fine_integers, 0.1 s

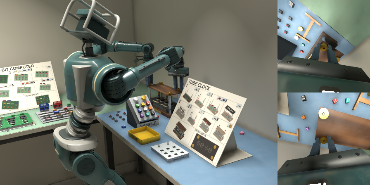R 548 31 956, 0 0 -100, -43 90 0, 24. L 476 239 956, -1 0 -100, 93 37 -1, 24. Base. Camera -531 -1579 1512, 44 85 -28, 88 -47 -5
54753,3103,95562,6945,-30626,24,2372,47598,23912,95613,-17580,-25913,19,2359,0,0,0

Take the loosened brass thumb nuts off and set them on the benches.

54752,3099,95559,14148,-28043,33,1419,47596,23911,95685,-10802,-29428,5,1410,16,14,2
